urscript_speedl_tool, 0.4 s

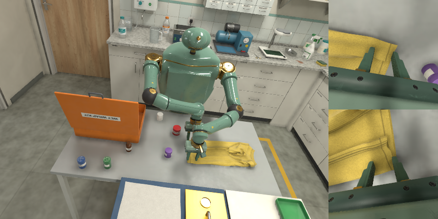R 271 916 879, -1 96 -29, -100 -1 0, 40. L 259 920 748, -1 100 1, -100 -1 -1, 39. Base. Camera 941, 7 62 79, 99 -11 0

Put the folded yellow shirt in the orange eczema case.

speedl(in_tool([0.002, 0.000, 0.013, 0.00, 0.00, 0.00]), a=5) # right
rq_move(163) # right
speedl(in_tool([-0.002, -0.001, 0.013, 0.00, 0.00, 0.00]), a=5) # left
rq_move(164) # left
set_base([0.000, 0.000, 0.000])
